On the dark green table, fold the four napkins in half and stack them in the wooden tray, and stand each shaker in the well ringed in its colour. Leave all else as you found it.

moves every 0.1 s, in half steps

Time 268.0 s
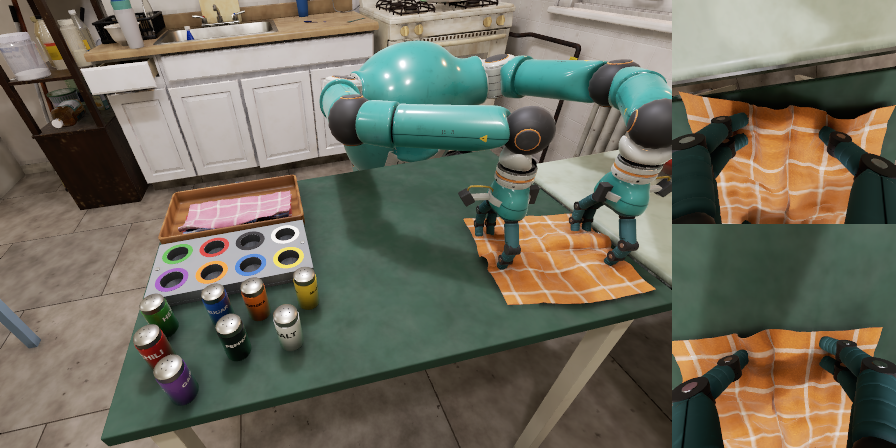C538 R563614377500600500499500600072t500456646i512544647m488545647e498562413 L609615377500600501500501400070t500545645i512457646m488458646e640563445

Ri500490500m500489500 Li500506500m500505500
Rt500504500i500495500m500495500 Lt500495500i500505500m500505500
Rt500504500i500495500m500495500 Li500504500
Rt500505500i500496500m500495500 Lt500495500
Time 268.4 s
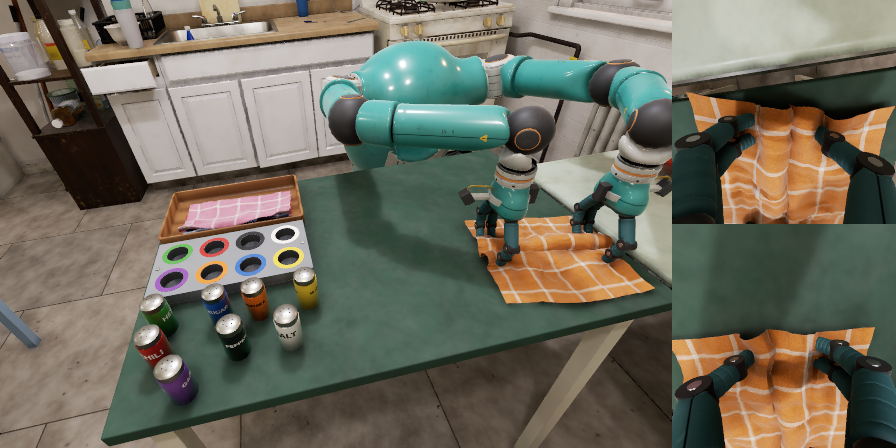C538 R563614377500600500499500600062t500460646i512538647m488540647e498562414 L609615377500600501500501400061t500540645i512462646m488463646e640563445

Lt500499500i500500501m500500501
Rt500505499i500496499m500496499 Lt500487498i500509499m500509499
Rt500518496i500485498m500485498 Lt500475494i500519497m500519496
Rt500528491i500477495m500477495 Lt500468490i500527494m500527493
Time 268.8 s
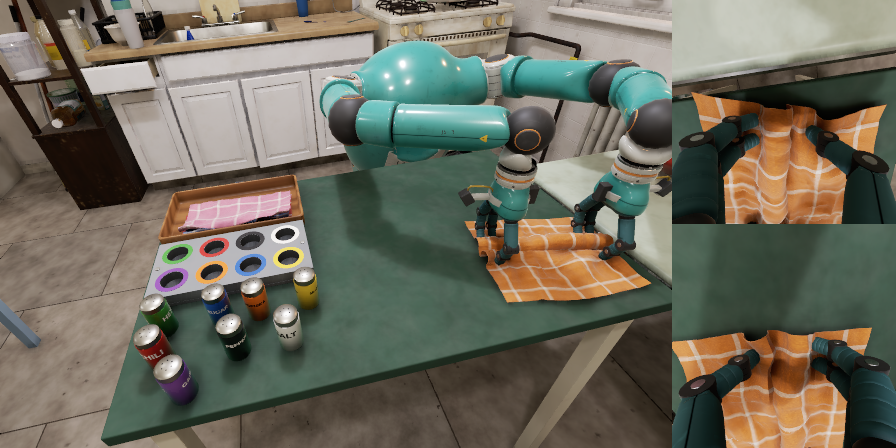C538 R563614377500600501499499600053t500466645i512536646m488537647e498562413 L609615377500600501500501400049t500533644i512466646m488468646e640563445

Rt500523493 Lt500478493m500520495
Rt500510498i500488498m500488498 Lt500492499i500511498m500510499
Rt500499503i500497501m500497501 Lt500503504i500501502m500501502
Rt500495504i500500502m500501502 Lt500507505i500498503m500498503
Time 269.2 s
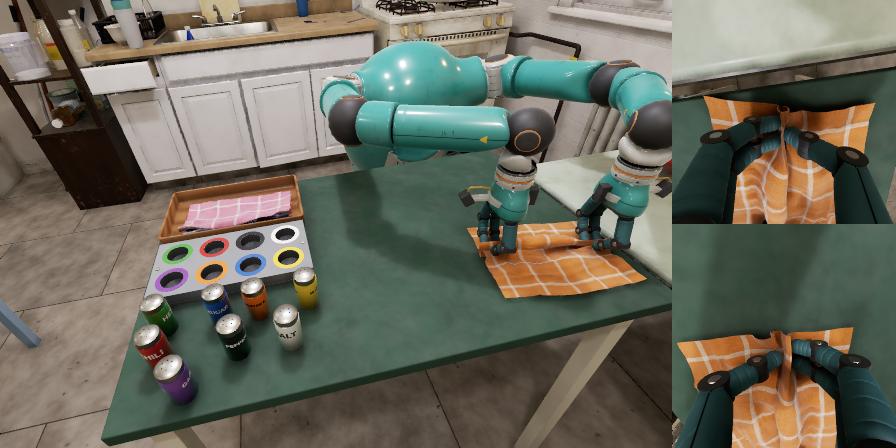C538 R563614377500600500499500600009t500489640i512515643m488516643e498562413 L609615377500600501500501400003t500509639i512489642m488490642e640563445

Rt500496503i500501502m500502502 Lt500506504i500497503m500497503
Rt500496503i500501502 Lt500505503i500498502
Ri500502501m500501501 Li500498501
Ri500501501 Li500498501m500499501
Lt500502501
Rt500499501i500501501m500501501 Li500498501m500499501
Lt500502501
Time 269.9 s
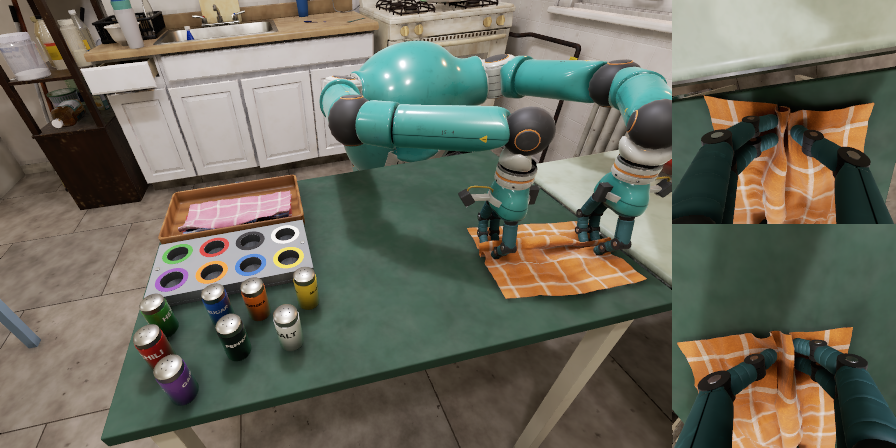C538 R563614377500600500499500600016t500484645i512516646m488518646e498562413 L609615377500600501500501400013t500516644i512485645m488487646e640563445

Rt500498501i500502501 Lt500495499i500504499m500504499
R501502504t500496501i500504501m500503501 L500502500499500497500t500485494i500512496m500512496
R500502506500502500500t500491501i500509501m500507501 Lt500475487i500520492m500519491
R500502506t500490501i500510501m500508501 Lt500477487i500519492m500519491
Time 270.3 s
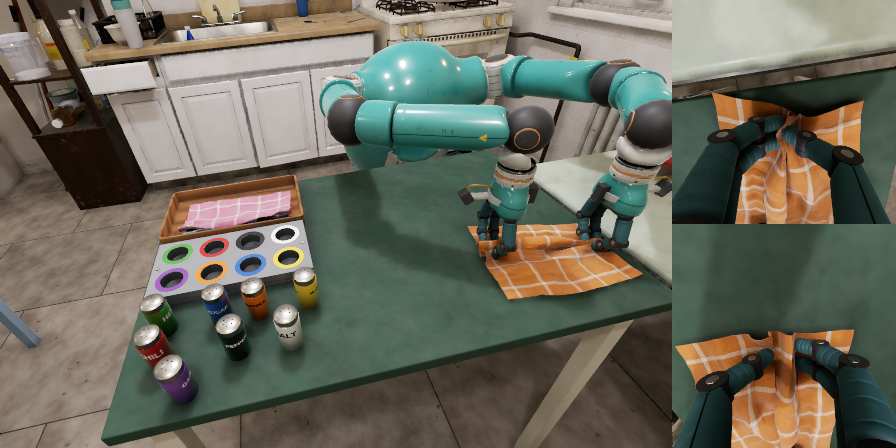C538 R563614378500600500500500600021t500481645i512518646m488519646e497562413 L609615377501600500500500400000t500507641i512492643m488493644e640563445

R500502506t500491500i500510500m500508500 Lm500518492
R500502506t500491500i500510500m500509500 L503500499t500481489i500516492
R500502506t500490500i500511500m500510500 Li500517492m500518491
R500502506t500491500i500510501m500510501 Lt500480489
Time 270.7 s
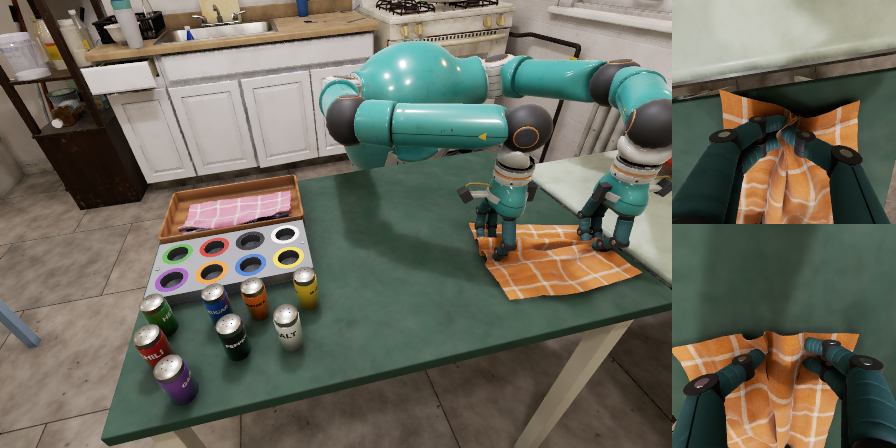C538 R563614379500600500500500600042t500470645i512529646m488529646e497562413 L609615377501600500500500400000t500506641i512493643m488493644e640563445

R500502506t500490500i500510500m500510500
R499502504i500508500m500508500e497492501 Li500517492m500518491
R499502504i500509500m500510500 Lt500480488
R500502506t500499500 L500502500i500518491m500519490
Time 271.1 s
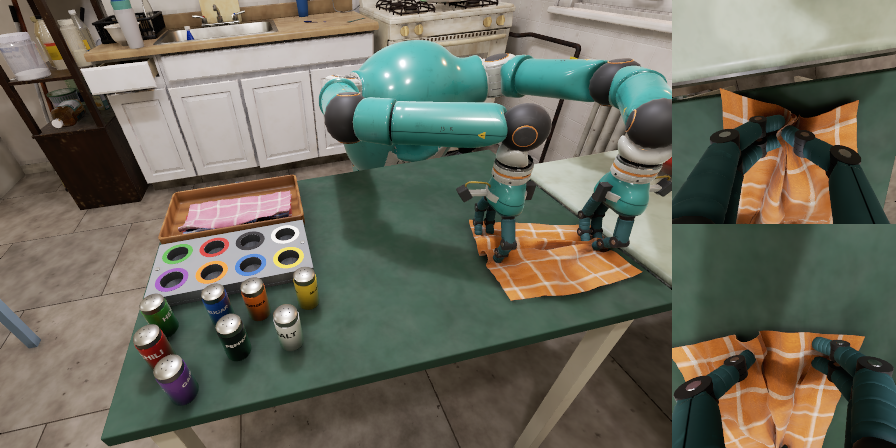C538 R563614380500600500500500600061t500460645i512539646m488539646e496561414 L609615377501600500500500400000t500506642i512493644m488493645e640563445

R500502506t500502500i500502500m500501500 Lt500479488
R499502508t500512499i500491500m500490500
R499502508t500523495i500482497m500481497
R500502506t500529491i500476495m500476495 Lt500479487m500520490
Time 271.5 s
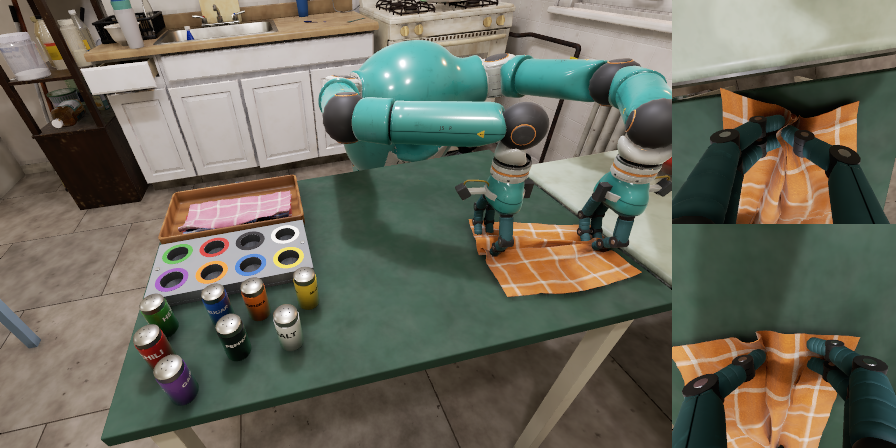C538 R563614382500600500500500600043t500471644i512532646m488532646e495561414 L609615377501600500500500400000t500506642i512493644m488493645e640563445

Rt500519494i500481496m500481496
Rt500506500i500491500m500491500 Li500519491
Rt500497504i500499502m500498502
Rt500495504m500501502
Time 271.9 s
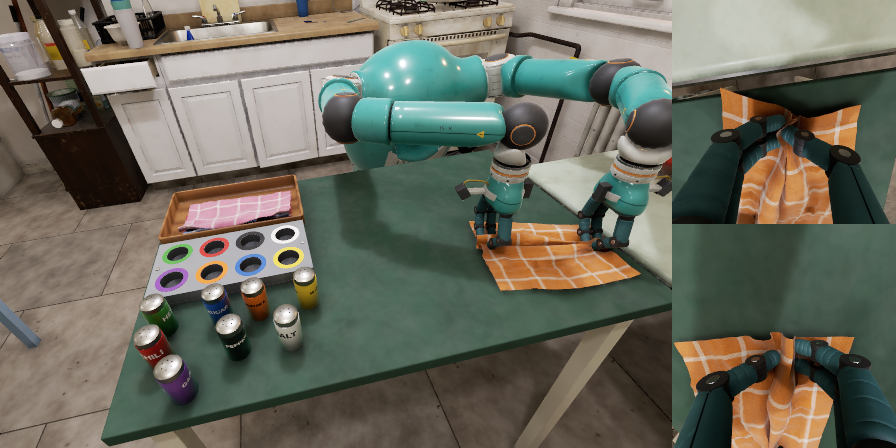C538 R563614382500600500500500600012t500486641i512516644m488515644e495561414 L609615377501600500500500400000t500506642i512493645m488493645e640563445

Rt500496503i500501502m500501502
Rt500497502m500501501
Rt500497502i500501501m500501501
Ri500501501
Rm500501501
R499502502t500498501i500502501m500501501 L500502500t500480488i500517491m500519490
R499502504t500490502i500509502m500509502 L499502502t500496497i500502498m500503498
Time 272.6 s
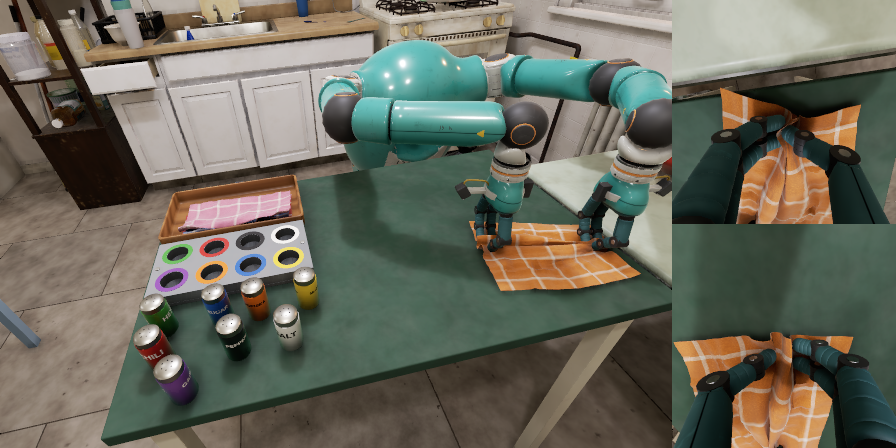C538 R563614382500600500500500600017t500483644i512517646m488517646e495561414 L609615377501600500500500400000t500506642i512493645m488493645e640563445

R499502504t500477502i500522502m500523502 L498500506t500527505i500473504m500474504
R498502506t500470501i500529500m500530500 L498500506t500542505i500460503m500460503
R500504506t500474499i500528499m500528499 L500500506t500541503m500463502
R500504506t500481498i500523498m500523498 L499504508t500529499i500463498m500462498
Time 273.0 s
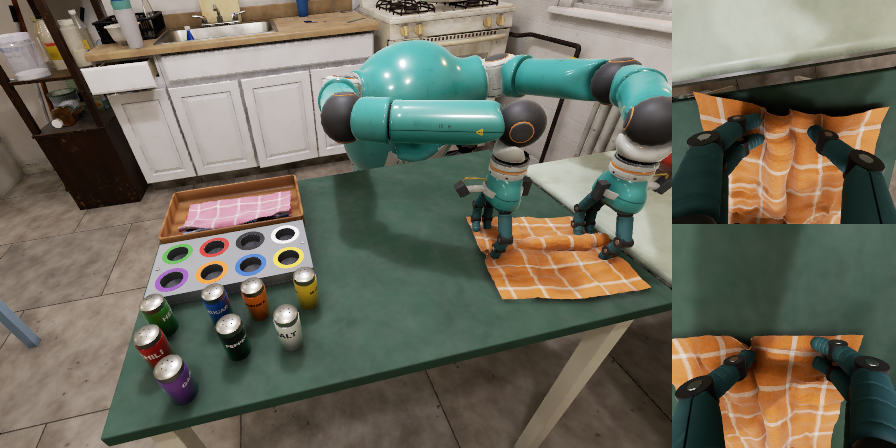C538 R563614383500600500500500600068t500456646i512541647m488541647e494561414 L609614378501600500500500400059t500541647i512464648m488466648e641562445

R500504506t500487498i500516498m500516498 L500504506t500515498i500471496m500469496
R500502506t500495500i500510499 L500504506t500506499i500477495m500474495
R498500506t500503501 L500502506i500494498m500487496
R498500506t500508501i500499501m500499501 L500500506t500499500i500506501m500505501
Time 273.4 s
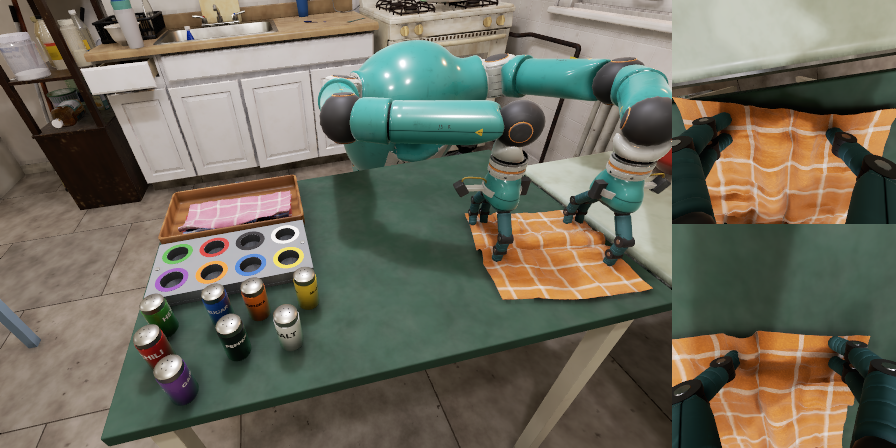C538 R563614385500600500500500600093t500446645i512556645m488556645e494561414 L609615379501600500500500400103t500555645i512436644m488435644e642563446

R500500506t500515501i500488502m500488502 L498500506i500510503m500511503
R500500506t500525498i500478501m500479501 L498500506i500508502m500511503
R500502506t500534494i500471498m500472498 L500500506t500491501i500509502m500509502
R498502506t500528493i500475497m500477497 L500500506t500479499i500516501m500516501
